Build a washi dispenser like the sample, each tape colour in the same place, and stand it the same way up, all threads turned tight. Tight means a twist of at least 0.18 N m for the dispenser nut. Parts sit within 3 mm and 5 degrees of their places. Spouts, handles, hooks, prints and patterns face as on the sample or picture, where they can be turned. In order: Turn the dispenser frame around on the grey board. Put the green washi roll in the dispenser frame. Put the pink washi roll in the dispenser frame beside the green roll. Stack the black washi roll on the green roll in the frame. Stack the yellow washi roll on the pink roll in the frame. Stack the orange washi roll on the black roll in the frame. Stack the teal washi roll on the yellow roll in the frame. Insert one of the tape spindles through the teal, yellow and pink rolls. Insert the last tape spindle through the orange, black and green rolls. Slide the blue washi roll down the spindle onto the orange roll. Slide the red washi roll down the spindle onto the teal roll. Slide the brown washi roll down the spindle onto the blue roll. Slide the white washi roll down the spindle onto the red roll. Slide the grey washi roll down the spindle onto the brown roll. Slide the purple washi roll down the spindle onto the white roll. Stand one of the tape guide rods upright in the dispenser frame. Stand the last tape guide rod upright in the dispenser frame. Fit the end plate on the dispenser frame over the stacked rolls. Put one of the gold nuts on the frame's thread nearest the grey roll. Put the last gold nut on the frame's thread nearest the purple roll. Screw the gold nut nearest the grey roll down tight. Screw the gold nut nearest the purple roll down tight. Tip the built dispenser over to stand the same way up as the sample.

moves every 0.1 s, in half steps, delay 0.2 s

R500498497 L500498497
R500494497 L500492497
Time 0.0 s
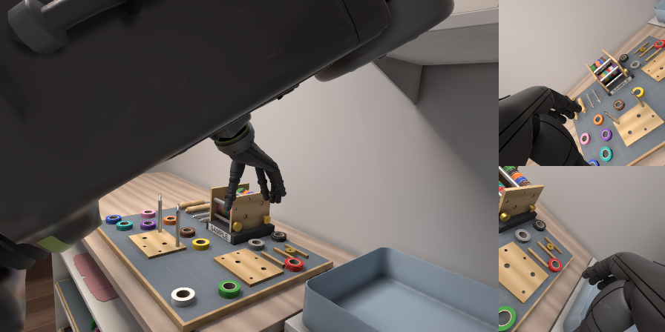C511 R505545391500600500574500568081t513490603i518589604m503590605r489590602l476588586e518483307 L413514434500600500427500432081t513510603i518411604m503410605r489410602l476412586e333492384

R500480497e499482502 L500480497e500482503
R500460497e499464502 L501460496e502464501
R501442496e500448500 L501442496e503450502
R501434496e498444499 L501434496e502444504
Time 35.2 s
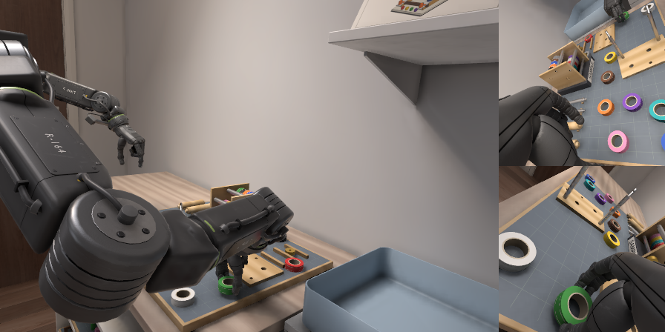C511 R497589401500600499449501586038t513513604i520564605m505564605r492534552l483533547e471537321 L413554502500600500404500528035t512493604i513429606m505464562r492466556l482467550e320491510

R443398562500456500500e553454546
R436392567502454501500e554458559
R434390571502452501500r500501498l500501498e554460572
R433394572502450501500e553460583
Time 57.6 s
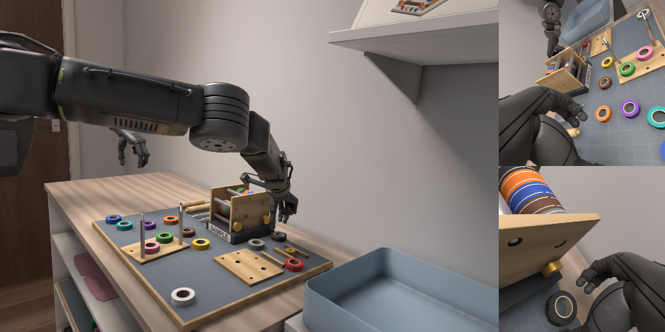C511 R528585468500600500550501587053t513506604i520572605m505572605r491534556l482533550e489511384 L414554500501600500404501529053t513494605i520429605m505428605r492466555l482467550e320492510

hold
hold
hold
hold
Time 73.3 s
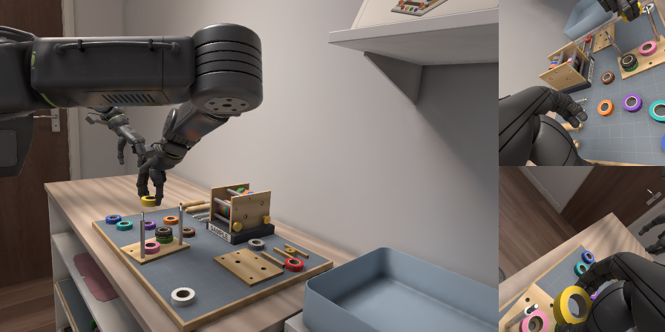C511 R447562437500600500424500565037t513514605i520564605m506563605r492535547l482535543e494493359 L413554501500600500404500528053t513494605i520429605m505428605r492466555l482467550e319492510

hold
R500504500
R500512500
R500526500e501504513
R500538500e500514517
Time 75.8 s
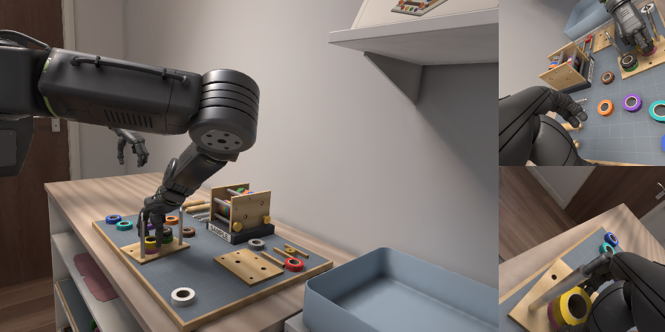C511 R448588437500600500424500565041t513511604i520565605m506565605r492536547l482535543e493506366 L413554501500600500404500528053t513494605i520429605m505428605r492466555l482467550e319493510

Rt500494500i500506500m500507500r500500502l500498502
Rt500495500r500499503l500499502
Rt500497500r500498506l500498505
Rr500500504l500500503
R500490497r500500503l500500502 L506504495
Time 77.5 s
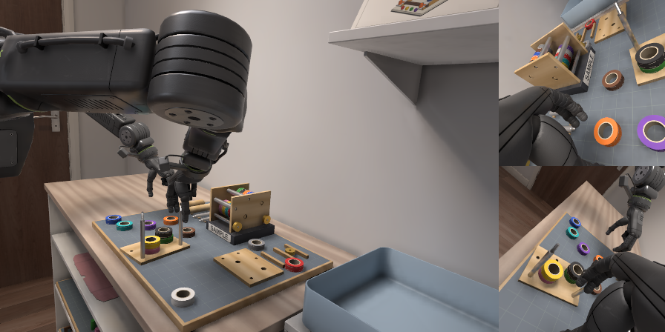C511 R471560419500600500452500588053t512506605i520572605m506572605r492534555l482533550e486496326 L443579491499600500402499520053t513494605i520429605m505428605r492466555l482467550e359500514

R603450416497546500500
R602470418498546499500
R592484424498542499500
R573504440498534499500
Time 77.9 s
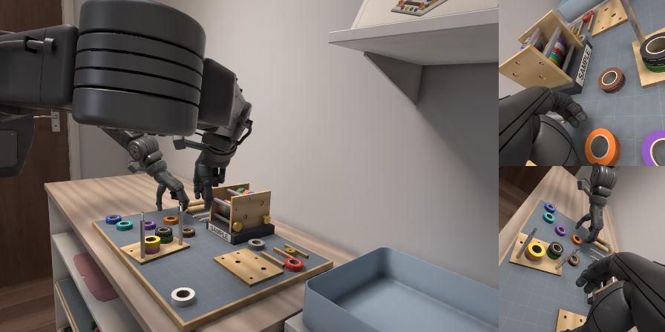C511 R486550406500600500474499597053t512506605i520572605m506572605r492534555l482533550e476499311 L448586488499600500402499519053t513494605i520429605m505428605r492466555l482467550e364504513

R549526459498522499500 L497500500
R526536477498512499500
hold
hold
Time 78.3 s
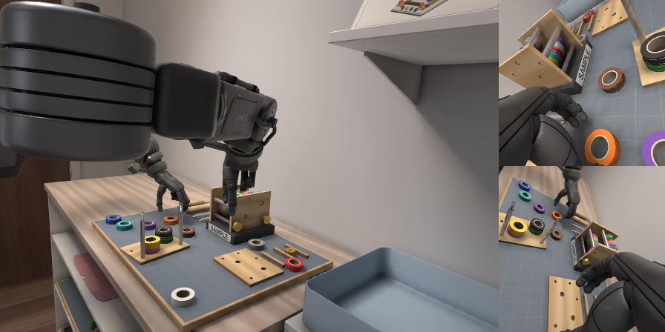C511 R498551397500600500491500600053t512506605i520572605m506572605r492534555l482533550e472501307 L448586488499600500402499519053t513494605i520429605m505428605r492466555l482467550e364505513

hold
hold
hold
hold
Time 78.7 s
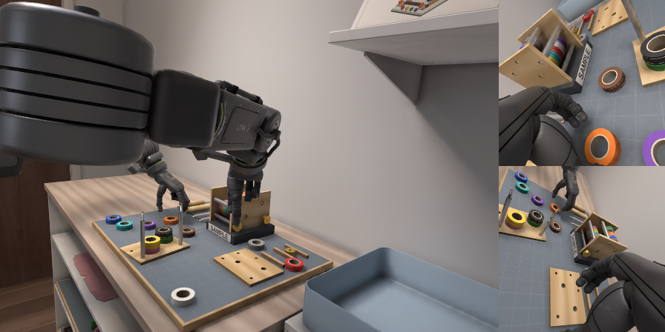C511 R499554396500600500493500600053t512506605i520572605m506572605r492534555l482533550e472501307 L448586489499600500402499519053t513494605i520429605m505428605r492466555l482467550e364505513

hold
R498500503 L496500502
hold
hold
R496498502
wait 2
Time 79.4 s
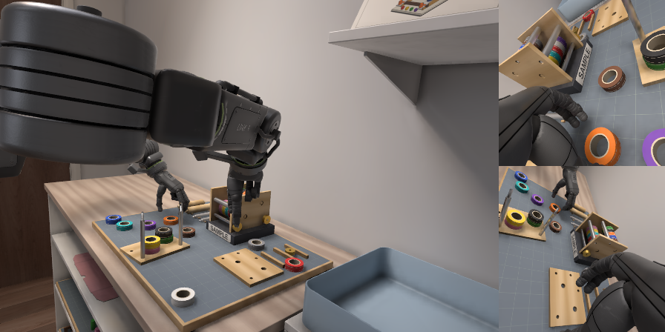C511 R499554397500600500493500600053t512506605i520572605m506572605r492534555l482533550e472501307 L447586489499600500402499518053t513494605i520429605m505428605r492466555l482467550e363505513

hold
L498508499e506498499
L498518499500500497500
L498530499
L498538499
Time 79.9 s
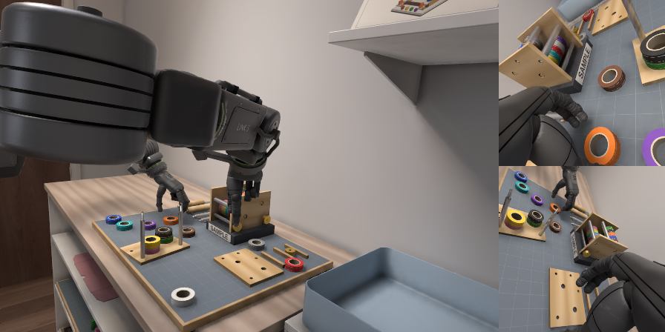C511 R498554397500600500493500600053t512506605i520572605m506572605r492534555l482533550e472502307 L447588489499600500402499519053t513494605i520429605m505428605r492466555l482467550e364505513

L498534499
L498524499
hold
hold
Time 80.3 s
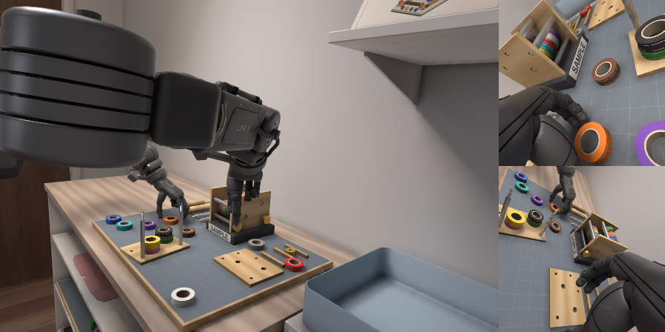C511 R498554397500600500493500600053t512506605i520572605m506572605r492534555l482533550e472502307 L448593489500600500402500519053t513494605i520429605m505428605r492466555l482467550e365509512

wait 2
Lt500496500i500505500m500505500
hold
Lt499496500i500505500m500505500
Lt499496500i500505500m500505500
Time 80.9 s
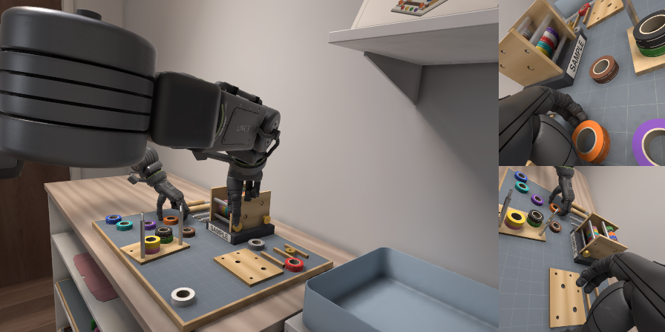C511 R498554397500600500493500600053t512506605i520572605m506572605r492534555l482533550e472502307 L448594489500600500402500519049t513492605i520431605m505430605r492466555l482467550e365509512

Lt500496500i500505500m500505500
Lt500496500i500505500m500505500
Lt500501500i500499500m500505500
Lt500497500i500501500m500501500
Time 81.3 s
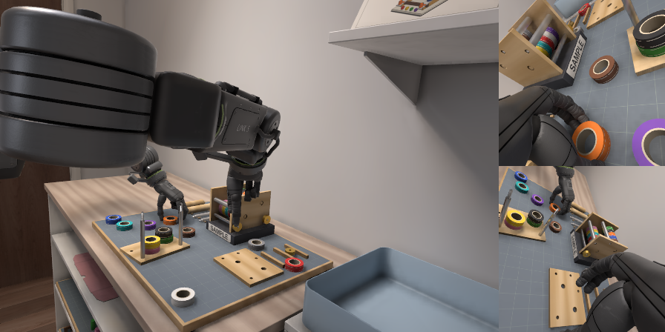C511 R498554397500600500493500600053t512506605i520572605m506572605r492534555l482533550e472502307 L448594489500600500402500519040t512489605i520437605m505436605r492466555l482467550e365509512

Lt501491499i500503500m500502499r500500499l500500499
Lt501487498i500505499m500503498r500500497l501500498
L498494499t500491499i500504500m500503499
L498484496t500491499i499506499m500506499l501500498
L499466482500496500500r500500498l500500498
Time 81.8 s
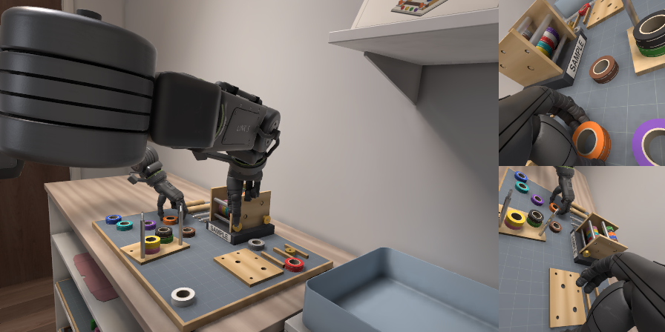C511 R498554397500600500493500600053t512506605i520572605m506572605r492534555l482533550e472502307 L448594489500600500402500519038t513487604i520437605m505437605r492466553l482467548e365509512

L501450461500490500500r500500498
L504434436500482500500t501490499r500500498l500500498
L508422414500476500500t501489498r500500498
L508414400500472500500t501487498i500506499m500506498r500500498l501499498
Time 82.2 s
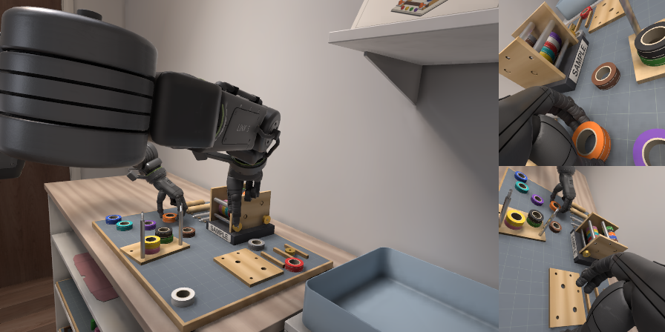C511 R498554397500600500493500600053t512506605i520572605m506572605r492534555l482533550e472502307 L448588485500600500401500516038t512488605i520437605m505437605r492466551l482467546e363508513

L512412392501470498500r500499498e543494489
L510412391501470498500i499507499r500499498l500499498e559486483
L510414391498470499500e571482477
L509424403498472499500r500499499
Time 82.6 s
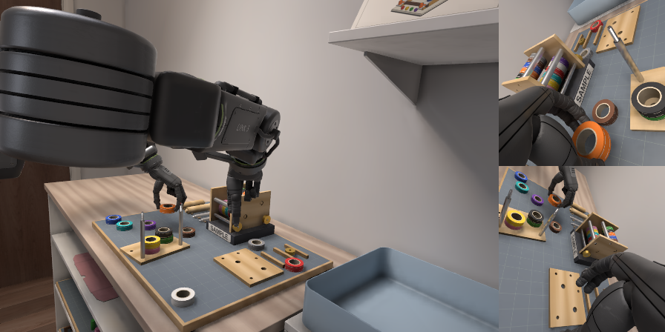C511 R498554397500600500493500600053t512506605i520572605m506572605r492534555l482533550e472502307 L450575470500600500400500501038t513488604i520437605m505437605r492465549l483466544e369508511

L505440422498478499500
L503458448500486500500
hold
L497490488
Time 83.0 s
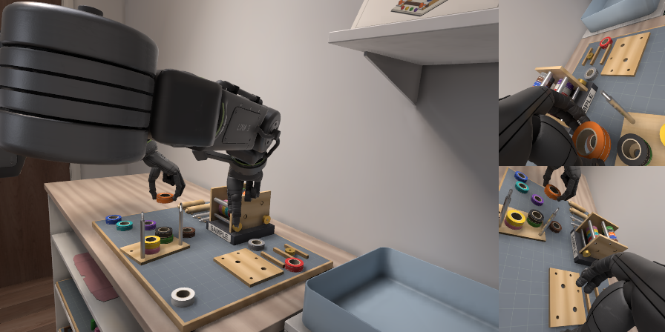C511 R499554397500600500493500600053t512506605i520572605m506572605r492534555l482533550e472501307 L451564455500600500401500486038t513488604i520437605m505438605r492465548l482466543e379506508

hold
hold
hold
L499504502
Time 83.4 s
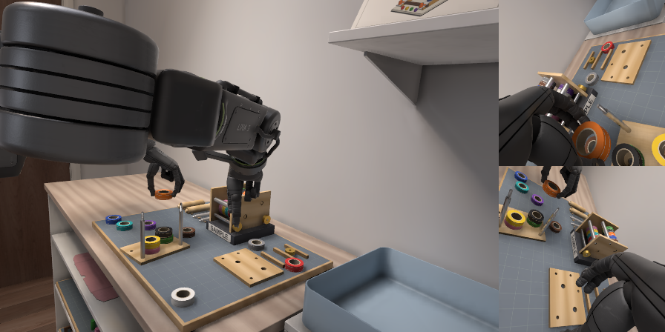C511 R498554397500600500493500600053t512506605i520572605m506572605r492534555l482533550e472501307 L451562453500600500401500484038t513488604i520437605m505438605r492465548l482466543e380505507

L499510502
L499522502
L499534502
L499548502
L497562500e502536494
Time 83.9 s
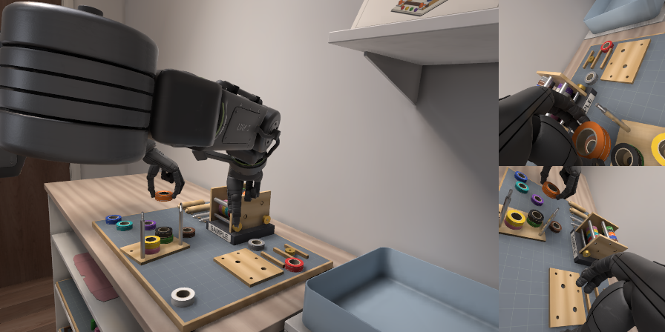C511 R499554397500600500493500600053t512506605i520572605m506572605r492534555l482533550e472501307 L452564453500600500401500484038t513488604i520437605m505438605r492465548l482466543e380507507

L497574500e505542489
L498578499e503546490
L498570499e503542490
L496556499
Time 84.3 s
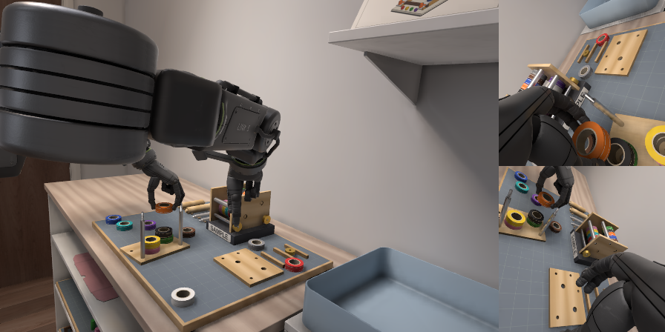C511 R499554397500600500493500600053t512506605i520572605m506572605r492534555l482533550e472501307 L452574453500600500401500484038t513488604i520437605m505438605r492465548l482466543e380513505

L496538499
L497524500
L497512500
hold
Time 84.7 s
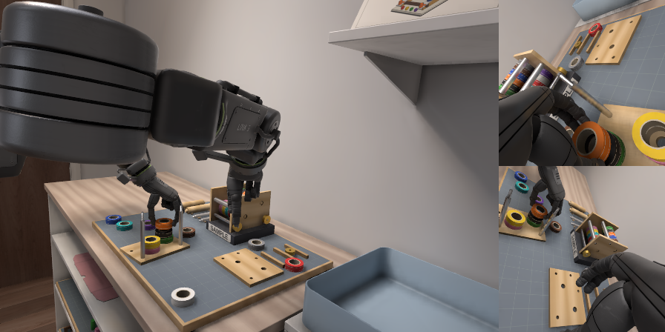C511 R499554397500600500493500600053t512506605i520572605m506572605r492534555l482533550e472501307 L452583453500600500401500485038t513488604i520437605m505438605r492465548l482466543e380518504

hold
hold
Lt500493499i500503499m500503499
Lt499500500i500501500m500501500
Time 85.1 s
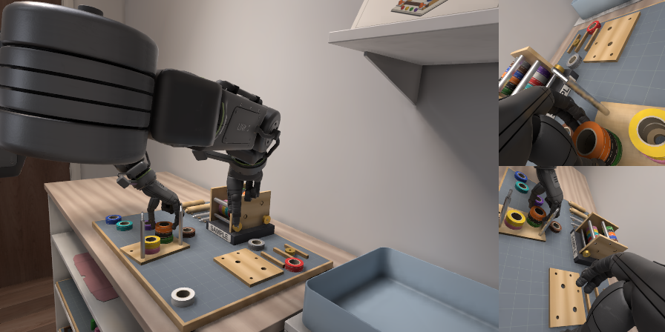C511 R499554397500600500493500600053t512506605i520572605m506572605r492534555l482533550e472501307 L452584453500600500401500484038t513488604i520437605m505437605r492465548l482466543e380519504

Lt500501500i500499500m500499500
Lt500501500i500498500m500498500
Lt500502500i500497500m500497500
Lt500502500i500497500m500497500
Lt500505500i500493500m500493500r500501502l500501503
Lt500503500r500503503
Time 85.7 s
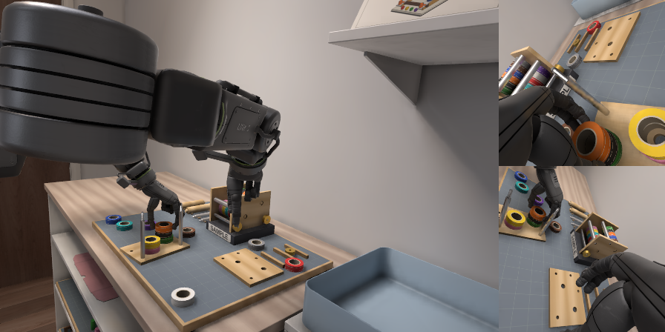C511 R499554397500600500493500600053t512506605i520572605m506572605r492534555l482533550e472501307 L452584453500600500401500484043t512490604i520435605m505435605r492465548l482466543e380519504

Lr500501505l500501505
hold
L497490500r500500502l500500503
L494472501r500500502
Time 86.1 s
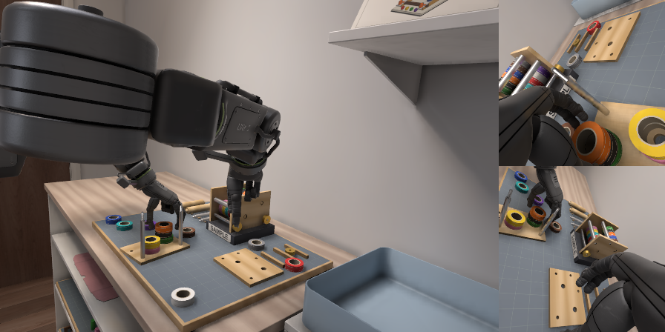C511 R499554397500600500493500600053t512506605i520572605m506572605r492534555l482533550e472501307 L452584453500600500401500484053t512494604i520428605m505429605r492466552l482467547e380519504

L483454510500506500500
L462444522500514500500r500500502l501500501
L437450536500526500500e425446542
L414466551500536500500e394444547
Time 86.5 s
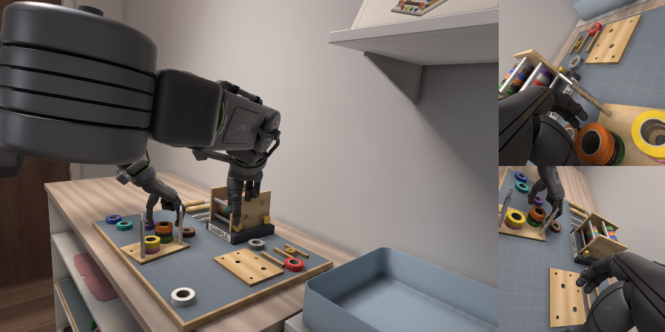C511 R499554397500600500493500600053t512506605i520572605m506572605r492534555l482533550e472501307 L451580453500600500401500486053t512494604i520428605m505428605r492466554l482467549e378515506

L397486561500544500500e373450542
L389502565500548500500e358454535
L387522564500548500500e362462523
L391546562500546500500e381474510
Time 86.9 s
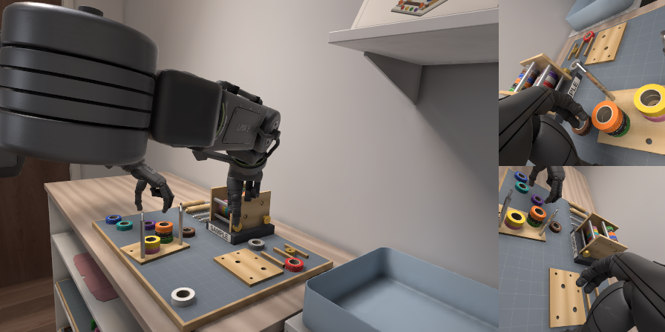C511 R498554397500600500493500600053t512506605i520572605m506572605r492534555l482533550e472501307 L438575462500600500400500505053t512494604i520428605m505428605r492466555l482467550e359507513

L407560553498540499500
L428560542497530500500
L453544528499520502500e461502499
L474526516e484504498
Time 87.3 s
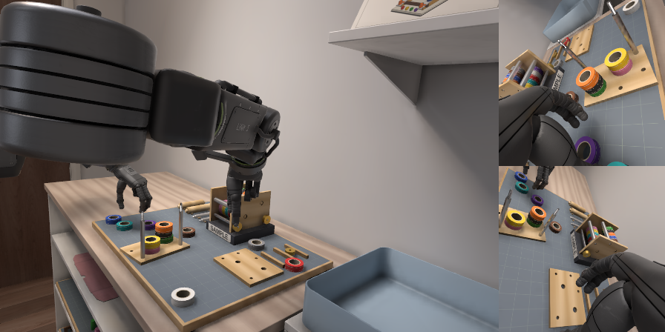C511 R498554397500600500493500600053t512506605i520572605m506572605r492534555l482533550e472501307 L422582471501600500404501529053t512494604i520428605m505428605r492466555l483467550e343504515

Le490504500
hold
hold
hold
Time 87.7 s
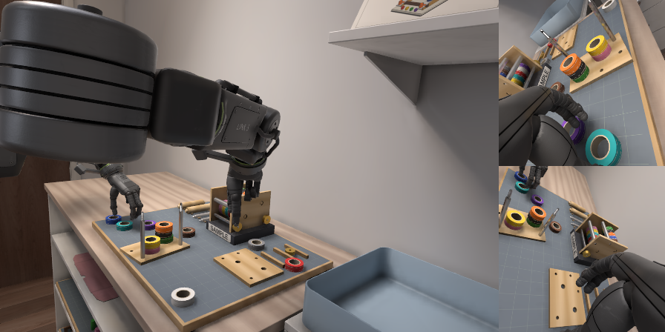C511 R498554397500600500493500600053t512506605i520572605m506572605r492534555l482533550e472501307 L417586474500600500406500535053t512494604i520428605m505428605r492466555l483467550e340505515

L498508499
L498518499
L500532497
L500540497
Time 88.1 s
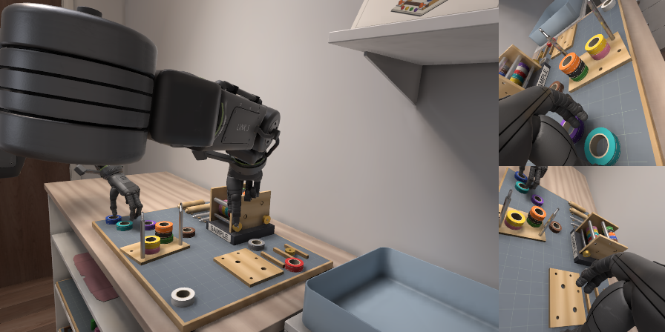C511 R498554397500600500493500600053t512506605i520572605m506572605r492534555l482533550e472502307 L417587474500600500406500535053t512494604i520428605m505428605r492466555l483467550e340505515

L500534500
L498524499
hold
hold
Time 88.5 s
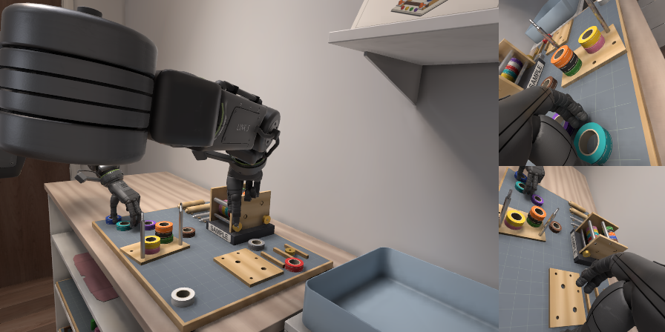C511 R498554397500600500493500600053t512506605i520572605m506572605r492534555l482533550e472502307 L418593474500600500406500535053t512494604i520428605m505428605r492466555l483467550e342509514

L498502499
hold
hold
hold
Lt500495500i500505500m500505500
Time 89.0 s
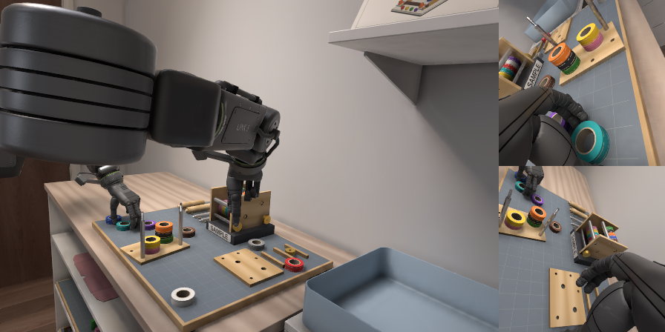C511 R498554397500600500493500600053t512506605i520572605m506572605r492534555l482533550e472502307 L418594474500600500406500535053t512494604i520428605m505428605r492466555l483467550e342510514

hold
Lt500495500i500505500m500505500
Lt500495500i500505500m500505500
Li500505500m500505500
Lt500496500i500505500m500505500
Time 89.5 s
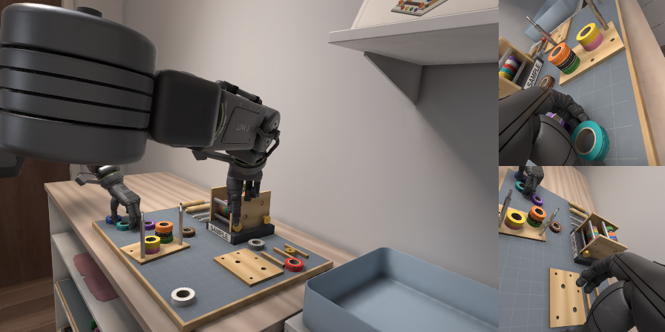C511 R498554397500600500493500600053t512506605i520572605m506572605r492534555l482533550e472502307 L418594474500600500406500535043t512489604i520433605m505434605r492466555l483467550e342510514

Lt500499500i499500500m500501500
Lt501494499i499501499m500502499
Lt501489498i499503499m500504498r500500498l500500498
Lt501487498i500506499m500505498
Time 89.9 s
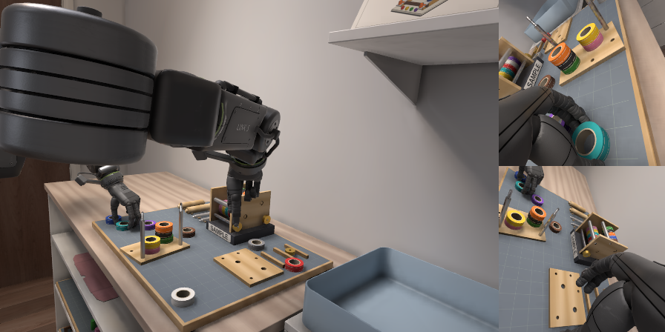C511 R498554397500600500493500600053t512506605i520572605m506572605r492534555l482533550e472502307 L418594474500600500406500535039t513488605i520436605m505436605r492466555l483467550e342510514

L498494499r500500497
L500482497i500507500m500507499l500500498
L508466486501506498500r500500498
L522448469501514498500i499506499r500500498l501500498e539460504
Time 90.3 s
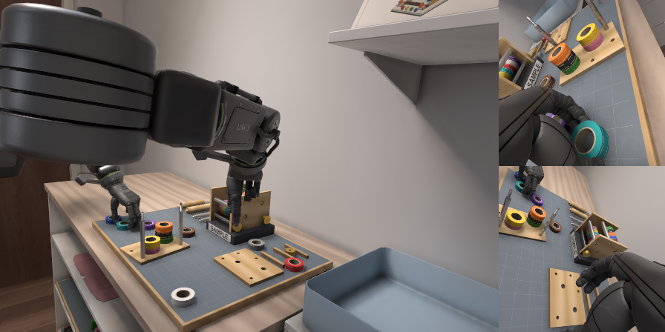C511 R498554397500600500493500600053t512506605i520572605m506572605r492534555l482533550e472502307 L418593474500600500406500535037t513486604i520437605m505436605r492466552l482467548e342509514

L539434449500522500500e566448504
L554422433500528500500t500488498r500500498l500500498e590436501
L562416419500532500500e605430492
L565412414500534500500
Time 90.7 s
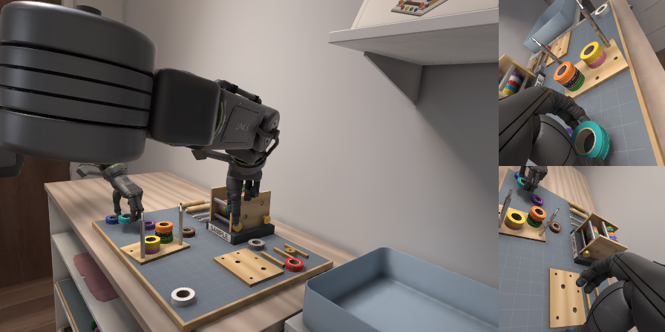C511 R498554397500600500493500600053t512506605i520572605m506572605r492534555l482533550e472501307 L423584467500600500410500544037t513487604i520437605m505436605r492467550l483467546e349503515

L567414411500536500500r499499498l500499499
L569416409500538500500
L570426407500538500500
L571440406498538499500
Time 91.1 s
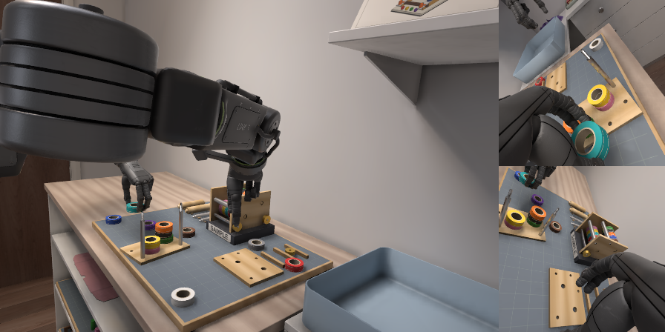C511 R498554397500600500493500600053t512506605i520572605m506572605r492534555l482533550e472501307 L434570454500600501420500561037t512487604i520437605m505436605r492466548l482466544e368490511

L564458415498534499500r500499499l500499499
L549476432498528499500
L530488455498518499500
L515494476
